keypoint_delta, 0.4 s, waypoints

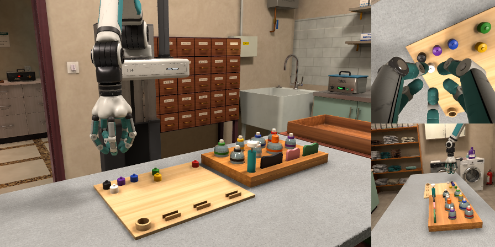R -203 256 809, 0 100 0, 71 0 -71, 33, tips 0 -25 147, 23 -7 147, 14 20 147, -14 19 147, -23 -7 147. Base. Camera 382, 0 23 97, 100 1 0

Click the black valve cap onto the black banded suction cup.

R471564488504500497498501504t500500499i500500500m500500500r500500500l500500500 B500500500
